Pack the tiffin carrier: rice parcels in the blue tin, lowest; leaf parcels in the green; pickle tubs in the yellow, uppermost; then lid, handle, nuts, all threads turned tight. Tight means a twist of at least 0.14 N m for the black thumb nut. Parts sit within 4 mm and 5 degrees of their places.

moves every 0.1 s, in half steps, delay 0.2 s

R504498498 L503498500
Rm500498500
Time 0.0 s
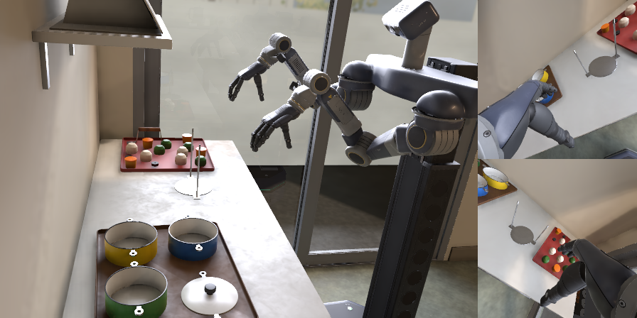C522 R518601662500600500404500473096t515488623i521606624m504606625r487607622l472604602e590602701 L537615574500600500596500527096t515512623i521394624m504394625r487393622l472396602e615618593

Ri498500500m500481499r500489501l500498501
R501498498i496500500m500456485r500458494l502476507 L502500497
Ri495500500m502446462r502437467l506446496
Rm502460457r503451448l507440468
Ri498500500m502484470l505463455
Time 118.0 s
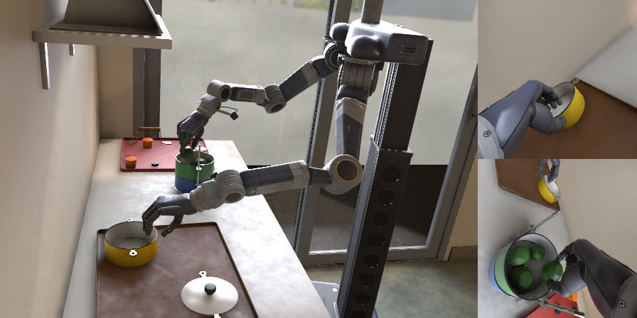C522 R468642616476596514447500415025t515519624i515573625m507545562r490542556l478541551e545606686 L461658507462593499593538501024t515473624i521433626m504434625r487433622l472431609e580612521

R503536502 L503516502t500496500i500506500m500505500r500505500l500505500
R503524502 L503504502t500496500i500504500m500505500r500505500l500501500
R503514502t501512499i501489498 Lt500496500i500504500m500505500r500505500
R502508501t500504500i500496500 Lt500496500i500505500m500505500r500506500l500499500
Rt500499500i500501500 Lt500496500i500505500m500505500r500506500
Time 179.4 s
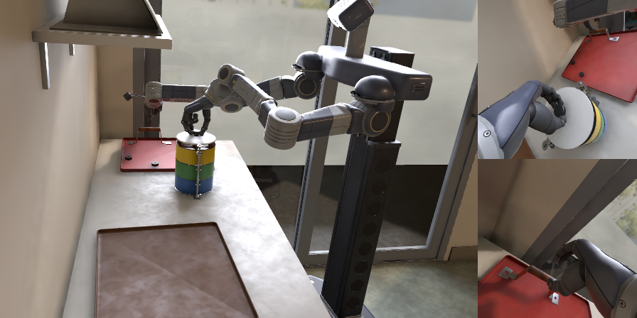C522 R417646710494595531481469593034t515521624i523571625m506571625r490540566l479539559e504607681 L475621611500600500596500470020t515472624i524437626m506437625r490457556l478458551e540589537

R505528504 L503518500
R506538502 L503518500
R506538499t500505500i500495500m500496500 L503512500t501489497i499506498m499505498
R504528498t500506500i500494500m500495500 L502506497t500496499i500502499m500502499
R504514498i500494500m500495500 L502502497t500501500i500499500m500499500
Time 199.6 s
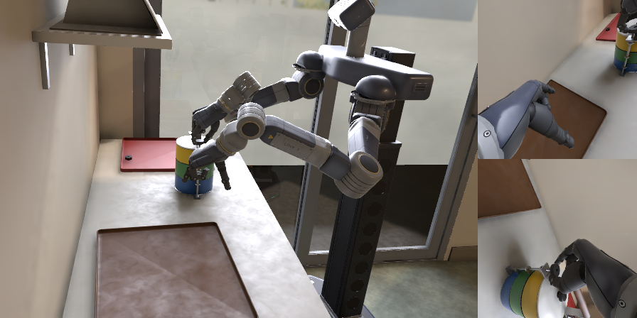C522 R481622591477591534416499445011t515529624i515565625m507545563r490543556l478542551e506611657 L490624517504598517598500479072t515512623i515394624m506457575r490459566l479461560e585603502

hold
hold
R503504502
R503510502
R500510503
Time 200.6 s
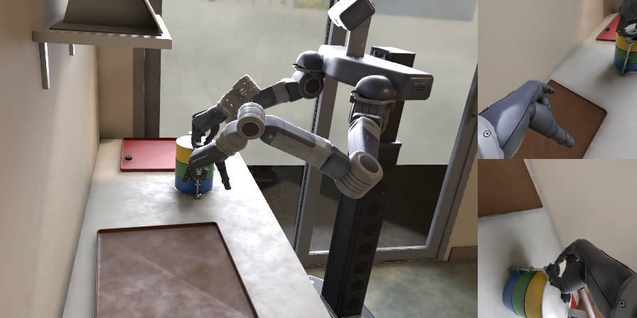C522 R481625591477591534416500445011t515528624i515565625m507545563r490543556l478542551e507613658 L490624517504598517598500479072t515512623i515394624m506457575r490459566l479461560e585603502

hold
hold
Rt500499500m500500502r500499501l500499501
Rm500499505r500499502l500500503
Rt500499500i500501500m500500506r500498506l500499504
Rr500499504l501498506
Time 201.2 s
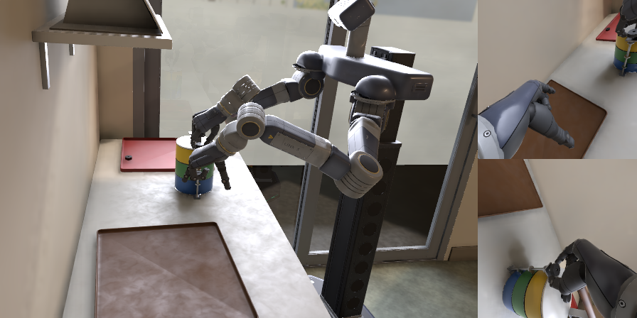C522 R481625591477591534416500445015t514526624i515568625m507545564r490543556l478542551e507613658 L490624517504598517598500479072t515512623i515394624m506457575r490459566l479461560e585603502

R500496503498502499500m500501504r500499506
R500482503498504499500m500500502r500499505l500500502
R499464502497508500500m500500502r500499503l500500502
R488446503493516502500m499500502r500500502
R469434504488524503500r500500501
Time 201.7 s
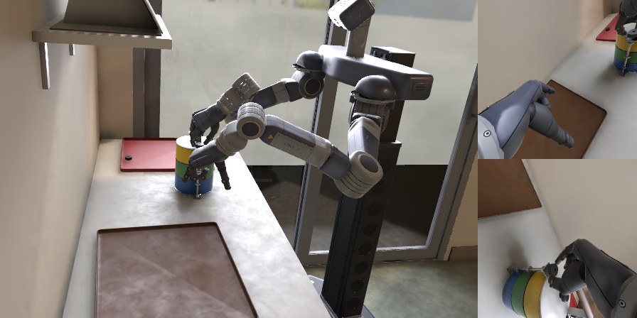C522 R480623591479592533415500447017t514525624i515569625m507544571r490540565l478540558e507612657 L490624517504598517598500479072t515512623i515394624m506457575r490459566l479461560e585603502

R444438507486528505500m500500502l501499501
R420454512486532505500t501494500i500505500e489460494
R408478517485534503500
R405496525484534505500m500499501
R406512533484532505500
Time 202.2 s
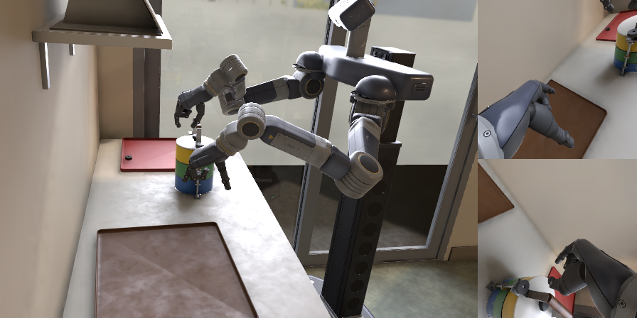C522 R466609592484595528405492471021t515522624i515572625m506544573r490540566l479539560e504602653 L490624517504598517598500479072t515512623i515394624m506457575r490459566l479461560e585603502

R408522540484532505500
R414532545484534505500
R419538549485534506500
R424544555485534506500
R431546560484534505500e498508519
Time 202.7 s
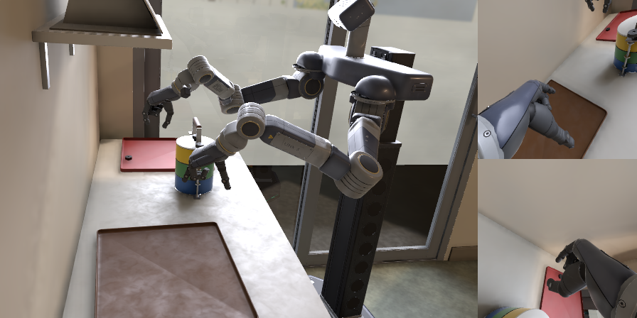C522 R441614601488598518401487504024t515519624i515574625m506543574r490540566l479539560e504602655 L490624517504598517598500479072t515512623i515394624m506457575r490459566l479461560e585603502

R435548564484532505500
R440550567485532506500
R448554571485534506500
R452554572484534505500
R457554575485534503500
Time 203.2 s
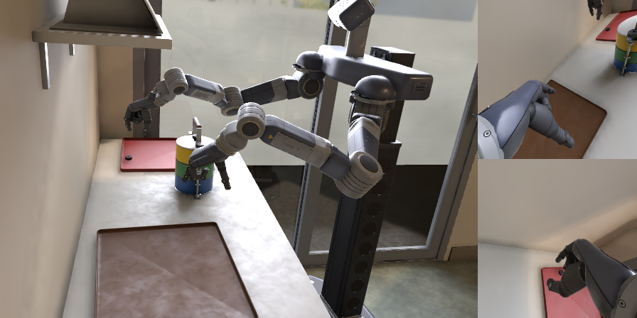C522 R422627617488599507408487536024t515519624i515574625m506543574r490540566l479539560e504605660 L490624518504598517598500479072t515512623i515394624m506457575r490459566l479461560e585603502

R463554577485532503500
R467554581485532506500
R472556582485534506500
R477556581485534503500
R483554581485532503500
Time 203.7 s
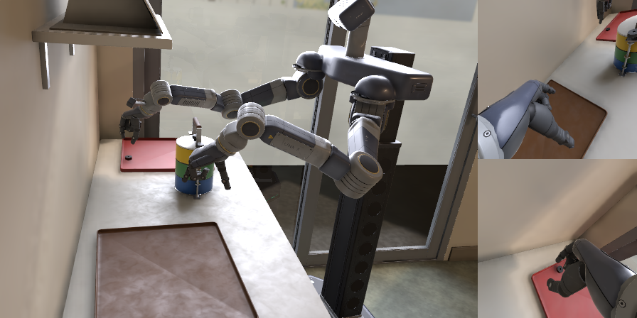C522 R411643638485599496425491565024t515519624i515574625m506543574r490540566l479539560e504609665 L490624518504598517598500479072t515512623i515394624m506457575r490459566l479461560e585603502

R490552575486530505500
R494546569489528504500
R498536552490522503500
R501526534493514502500
R503514515496506502500
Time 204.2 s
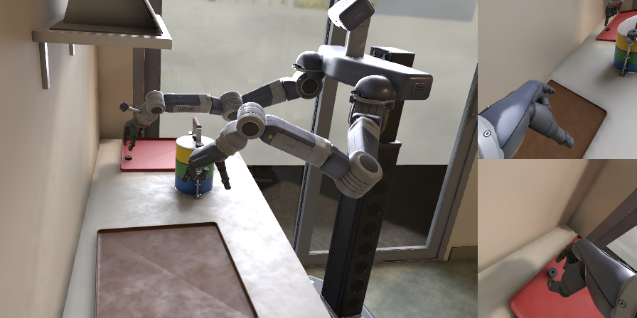C522 R406657658480597489447499585024t515519624i515574625m506543574r490540566l479539560e505612669 L490624518504598517598500479072t515512623i515394624m506457575r490459566l479461560e585603502

hold
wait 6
R504498501
hold
hold
hold
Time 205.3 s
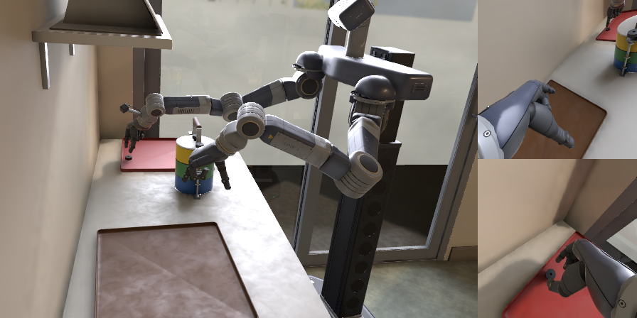C522 R406660660479597487450501587024t515519624i515574625m506543574r490540566l479539560e506613671 L490624518504598517598500479072t515512623i515394624m506457575r490459566l479461560e585603501

R503514502
R503530502500500503500
R504538501
R503536500t500504500i500497500
R503526502t500511500i500489500
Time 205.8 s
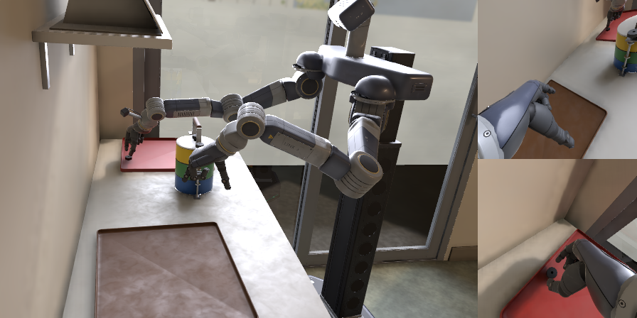C522 R406665660478597487450500587024t515519624i515574625m506543574r490540566l479539560e506615670 L490624518504598517598500479072t515512623i515394624m506457575r490459566l479461560e585603502

R503514502t500511500
R503506502t500510500i501490500
Rt500501499i501498499
Rt500505498i501493497m500500498r500500497l500500498
Rt501511497i501488496m500500497
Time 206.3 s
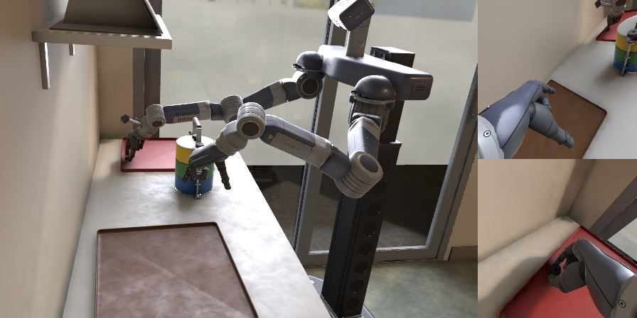C522 R406670660477597487450500587011t515528625i515566626m506543574r490540566l479539560e507616669 L490624518504598517598500479072t515512623i515394624m506457575r490459566l479461560e585603502

Rt501512497i501489497m500500497r500500497l501500497
R504498501t502513497i502489497m500500497r500500497l501501497
Ri502488497m500500497r500500497
Rm500500497r500500497l500500498
Rm500500497r500500497l500500498
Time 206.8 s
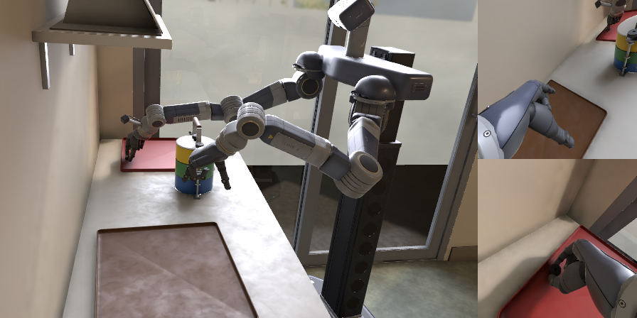C522 R406670660477597487450500587010t515528624i516565625m507543570r490540562l479540556e507616669 L490624518504598517598500479072t515512623i515394624m506457575r490459566l479461560e585603502

R503490502
R503480502m500500497r500501498l500501498e495490504
R502468501e494486508
R503460502
R504462501m500501498r499501498l500501499
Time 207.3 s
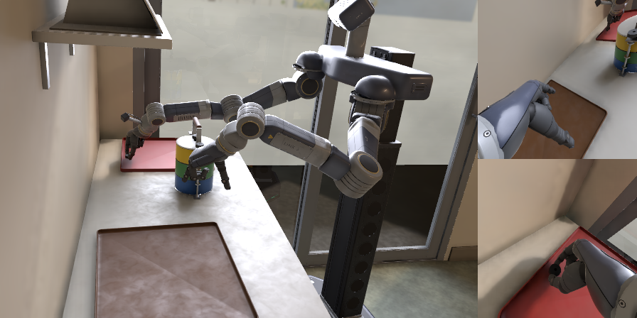C522 R406667660477597487450500587010t515528624i516565625m507543566r490541558l479540553e507615670 L490624518504598517598500479072t515512623i515394624m506457575r490459566l479461560e585603502

R504468501
R502482501
Rm500501499r500502499l500501499
R503498500
hold
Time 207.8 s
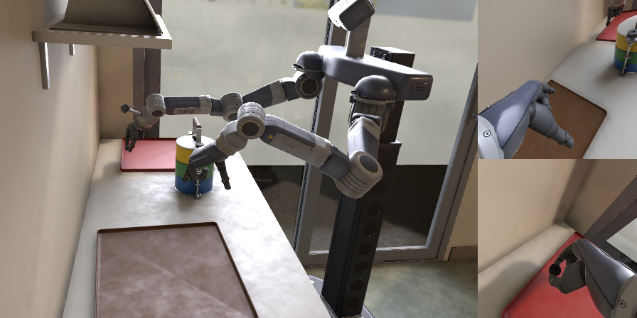C522 R406660661477597487450500587011t515528624i516565625m507544563r490542556l478541552e506614672 L490624518504598517598500479072t515512623i515394624m506457575r490459566l479461560e585603501

B499500500
B490501497
B476502491
B463502486
B458502485
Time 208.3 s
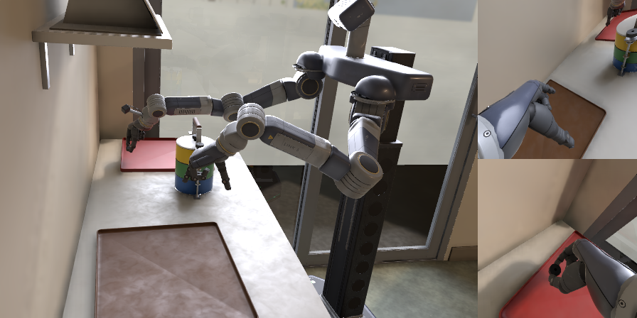C522 R408661662478597488451500587011t515528624i516565625m507545563r490543556l478542551e508614673 L491625519505598517598499478072t515512623i515394624m506457575r490459566l479461560e586603502

B462502487
B475502491
hold
hold
hold
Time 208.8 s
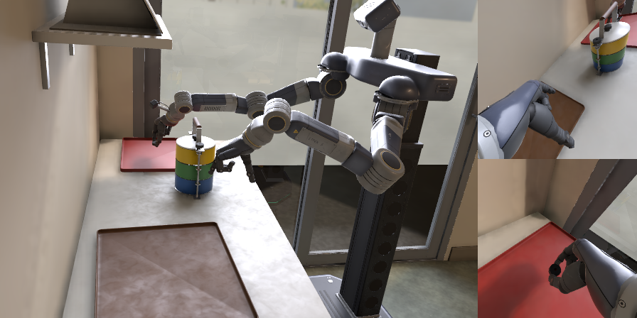C522 R430659676476596488455500589011t515528624i516565625m507545563r490543556l478542551e528614682 L507623529504599517597500474072t515512623i515394624m506457575r490459566l479461560e599603508

hold
R512490507
hold
hold
hold
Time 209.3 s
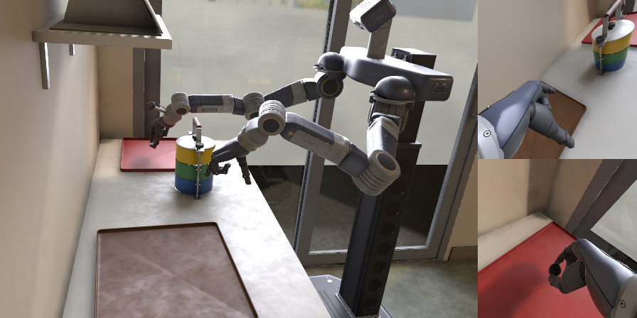C522 R428660676477597488455500589011t515528624i516565625m507545563r490543556l478542551e528614682 L505624529505598517597500474072t515512623i515394624m506457575r490459566l479461560e599603507

hold
hold
R506486502500496500500 L504484505500494500500t500494502i500506502
R506474502500492500500 L503472510502488501500t500488502i500511502
R504464501500482500500 L494464524502480501500t500489501i500512501
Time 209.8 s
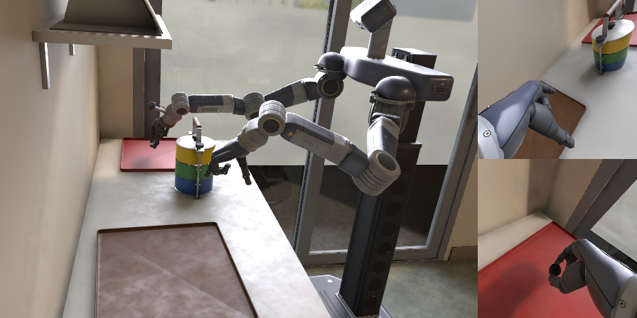C522 R428660675477597488455500589011t515528624i516565625m507545563r490543556l478542551e528614682 L504624529505598517597499474071t515512623i515394624m506457575r490459566l479461560e598603508

R504458501500474500500 L487462540502474501500t500489500i500511500
R506452499500468500500 L480466558502468501500t500491499i500510499
R508448496500464500500 L477472568502464501500t500490500i500511500e468476508
R512446494500464500500 L475480572502464501500t500488500i500512500e464470510
R516444489499464502500 L475486572502464501500t500489500i500512500
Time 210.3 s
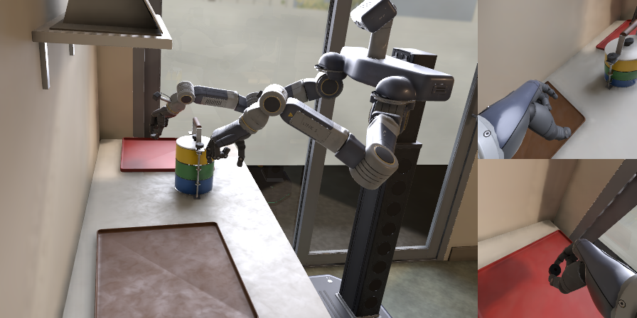C522 R429649675480597484436500577011t515528624i516565625m507545563r490543556l478542551e530616688 L501615539500598519600501498044t515494624i515414625m506457575r490459566l479461560e596599508

R517446485497462500500t502513497i501489497 L475490574503464502500t500490500i500507500
R519450482498462499500 L475494574503464502500t500492500i500505500
R522452479500464500500 L474496573504464501500t500501500e438476538
R527454475500464500500 L474498573503464500500t500496499i500509499m500500498r500500498l500499499e436470544
R529458472500462500500 L475502574502464501500t500499500i500501500m501500500r500501500l501500500
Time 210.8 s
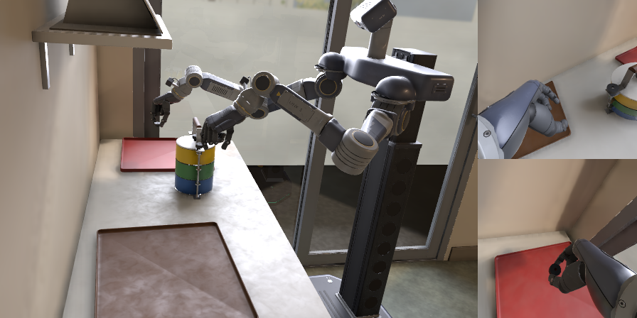C522 R433635670487597477413500550011t516529624i515565625m507545563r490543556l478542551e531616696 L493612559492598520595501532022t515479625i515427625m506457574r490459566l479461560e584592513

R530462470500462500500 L475504574503464502500t500492499i500505499m500500499r500500499l500500499
R532466469500464500500e499490512 L475508574503464502500t500499500i499498500m500500501r500500501l500500501
R536468467498464499500 L475510572502464501500
R537472465498462499500 L477512566502466501500
R537474463500462500500 L481514557502470501500e459492567
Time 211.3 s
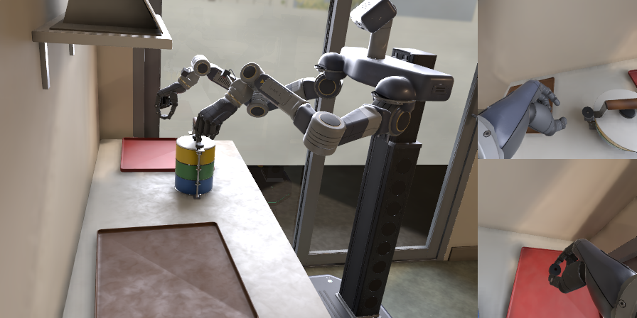C522 R441624662495597475401500516011t516529624i515565625m507545563r490543556l478542551e532615699 L485614579485597518579501562017t515476624i515431625m506457574r490460566l478461559e566587528

R538478461500464500500 L489516540502478501500
R539480459500464500500 L494514524502484501500
R540484458498462499500 L498510509
R540486458498462499500
R540490458500464500500
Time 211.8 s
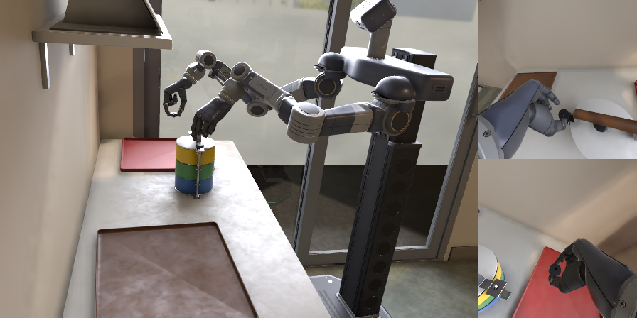C522 R452619652505597475402500481011t516529624i515565625m507545563r490543556l478542551e532614700 L480618591480597516563500578019t515477624i515430625m506457574r490460566l478461560e556585544

R540492458500464500500
R540496458500462500500
R542498459500462500500
R541502461500464500500
R537506463500468500500
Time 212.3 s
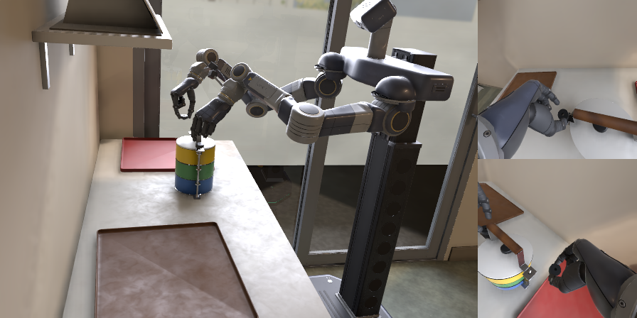C522 R462617641513597478415500447011t516529624i515565625m507545563r490543556l478542551e531614697 L480618591480597516563500578019t515477624i515430625m506457574r490460566l478461560e556586544

R529508469498474499500
R522510479498480499500
R514510488500486500500
R508508493500492500500
R504504498500496500500
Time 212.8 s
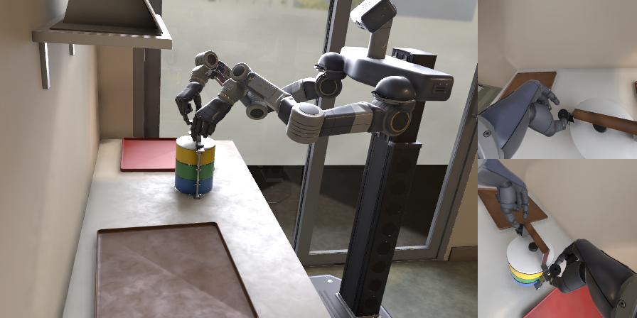C522 R470619633518597482431499428011t516529624i515565625m507545563r490543556l478542551e531616694 L480618591480597516563500578019t515477624i515430625m506457574r490460566l478461560e556586544

hold
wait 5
L504500498
hold
hold
hold
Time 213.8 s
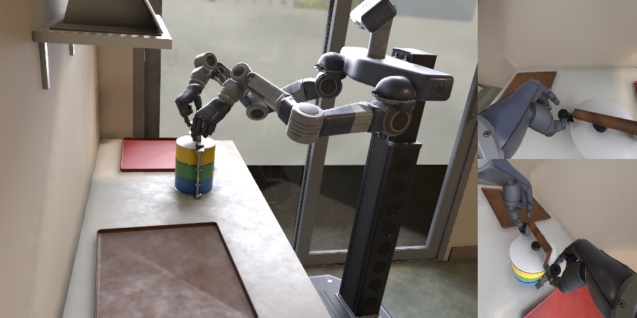C522 R470620632519597482433500426011t516529624i515565625m507545563r490543556l478542551e531616693 L480618591480597516563500578019t515477624i515430625m506457574r490460566l478461560e556586544

R504502498e499496504
R504506495
R504506498
R504506498501500498500t500512496i502488496
R503506500
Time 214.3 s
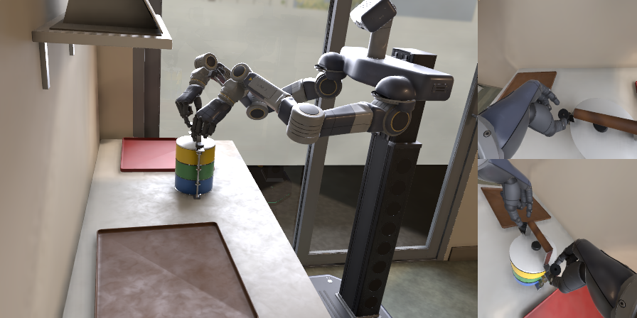C522 R470621632519597482433500426011t516529624i515565625m507545563r490543556l478542551e531616694 L480618591480597516563500578019t515477624i515430625m506457574r490460566l478461560e556586544

R503506500
hold
hold
hold
hold
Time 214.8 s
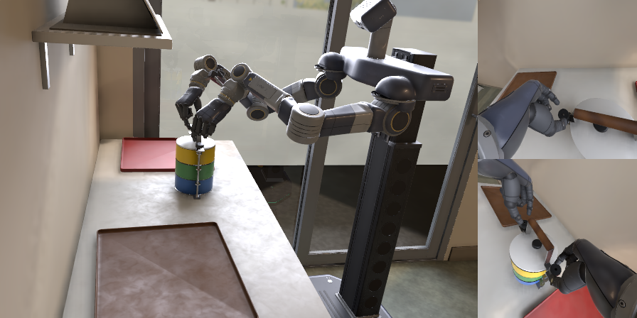C522 R471623632520596483433500426011t515529624i515565625m507545563r490543556l478542551e532617694 L480618591480597516563500578019t515477624i515430625m506457574r490460566l478461560e556586544

hold
R503502500 L503512500
R503506500 L503524500
R502508497 L503530500
R502508497t501509498i501491498 L503528500502500501500
Rt500503499i500497499 L503516500
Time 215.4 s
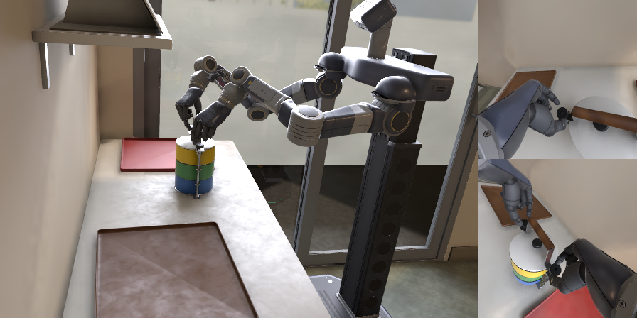C522 R471624632520596483433500426011t515529624i515565625m507545563r490543556l478542551e532617694 L480622591480597516563500578019t515477624i515430625m506457574r490460566l478461560e556587544

R503502500t500499500i500501500
R503500500499500502500t500499500i500502500
hold
hold
R503498500
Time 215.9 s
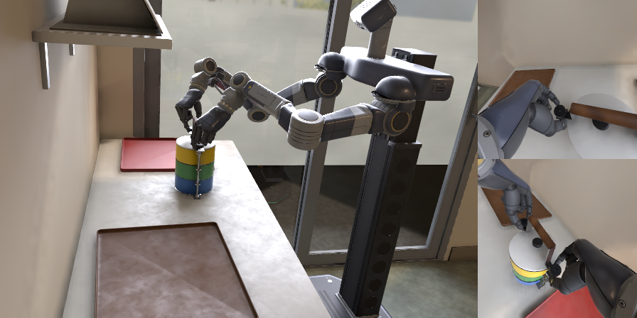C522 R471625632519596482433500426014t514527624i515567625m507545563r490543556l478542551e532618694 L480625591480597516563500578019t515477624i515430625m506457574r490460566l478461560e557590543

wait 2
R503498500500494500500 Lt500498500i500502500
R501498498502490501500t501503501i500498501m500498512r500497511l501497509 L503500500t501494499i501506499m500500498r500500498l501500498
R501498498502492501500i500497501 Lt500493500i500506500m500499500r500501500l501500500
Rt500499500i500496500 Lt500497500i500503500m500500501r500500501
Rt500502499i500497499r500500502 Lt499500500i500499500r500500501
Rt500507498i501493498m499500499r500500499l500500499 Lt500496499i501504499m500500499r500499499l500500499
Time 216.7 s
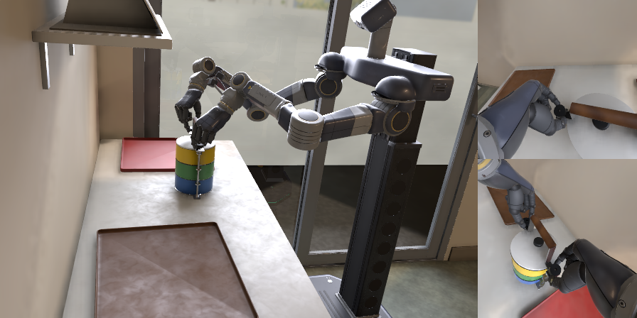C522 R470625632520597484437500423012t515527625i515567626m507543572r490540564l479539558e532617694 L480625591480597516563500578014t515474624i515433625m506457573r490460565l479461559e557590543

R503500500t501512497i502490497m500500497r500500497l500500497 Lt501491498i501509498m500500497r500500497l500500497
R503500500500508500500t501513497i502488497l501500497 L501500498498508499500i501509498
R504500501500550500500m500500497r500500497l501501497 L500500497500550497500t501489498i501510498m500500497r500500497l501500497e522502459
R506500502500590500500m500500497r500500497 L500500497501592498500m500500497r500500497
R509498502500600500500m500500497r500500497l500500498 L499498494502600501500m500500497r500500497l501499498e544512433
R507498501500592500500m500500497r500500497l500500498 L498498496502592501500t499490497m500500497r500500497l500500498
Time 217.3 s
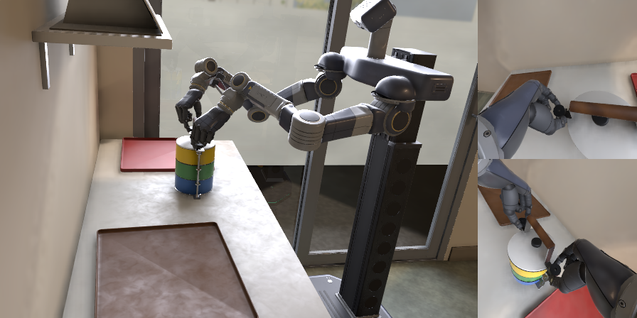C522 R470625632517597481425500434010t515529624i516565625m507543571r490540563l479540556e533620695 L480625591484597519575499566012t516473624i515435625m506457571r490460563l479461557e559590540

R506500499500586500500 L497498498502586501500
R507500501500584500500t503511497m500500497r500501497l500501498 L497498500502584501500t498489497i502511497m500500497r500499497l500500498e504520498
R506500499500584500500 L497498500502584501500
R506498499502566501500t501506499i500494499m500500499r500500499 L499498502503566502500t499494499i501506499m500500499r500500499
R503498500502532501500t499500500i500500501m500500502r500499502l500499501 L502498501502532501500t501500500i499500500m500500502r500501501l500500501
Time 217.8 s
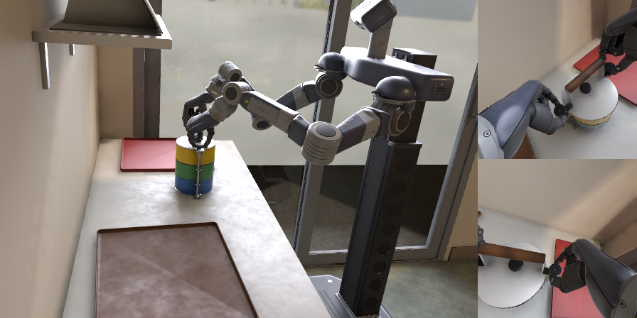C522 R471625632498597474400500506010t514529624i515565626m507543567r490540559l479540554e536626690 L480625591503597525600499494011t517472624i515435625m507456567r490460559l479461554e566594529

R502498501501488498500t499499500i500501500 L503498500500490500500t500501500i499498500
R500500503501448498500t500497500i500502500r500500501e507502536 L504500501500448500500t500502500i500498500r500500501
R499500502500424500500i500502499 L507500501500424500500e509522495
R499498502498412499500 L508498503500414500500e494534518
R497498500498408499500 L506498502500410500500e481516531
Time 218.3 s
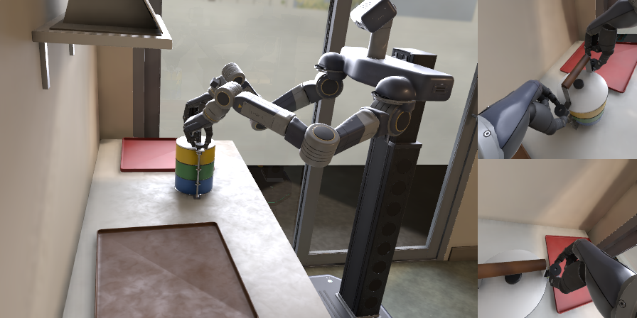C522 R471625632493597476403500526013t514527624i515567626m507543567r490540560l478540554e535625688 L480625591507597525597499475014t517474624i515433625m507457567r490460559l478460554e566596530

R496498499500404500500m500500501r500500501l500500501 L504498501499404502500
R497498498499394502500t501500500m500500502r500500502l501499502 L506500502497394500500t499500500m500500502r500500502l500500502
R498496496497400500500t502505500i500495500m499500507r500500507l501499506 L506500505498402499500t498495500i500505500m500500507r500500507l500501506e452474574
R500496497496442502500t501505500 L505498504498442499500t499499500e470482552
R501496498497482500500t501502500i500495500 Lt499501500i500505500
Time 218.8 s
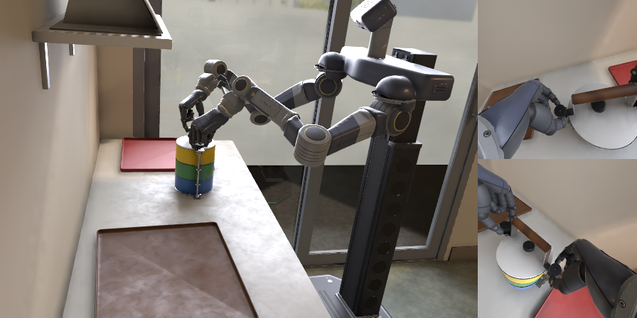C522 R471625632516597481419501441015t514526624i515569625m507543568r490540560l478539555e534621695 L480625591485597521581500559015t517475624i515432625m507457568r490460560l478460554e560599539

Ri500498499 L504498498500498500500t500497499i500504499
Rt500506498i500493498m500500499r500500499l500501499 Lt501491498i501507497m500500498r500499498l501499498
Rt501511497i501490497m500500497r500500497l500500497 Lt501487497i502511496m500500497r500500497
R504498501499514502500t501513497i501489497 L503498500500514500500m500500497l501499497
R506498502500556500500i502489497m500500497r500500497l501500497 L501498498500556500500m500500497r500500497
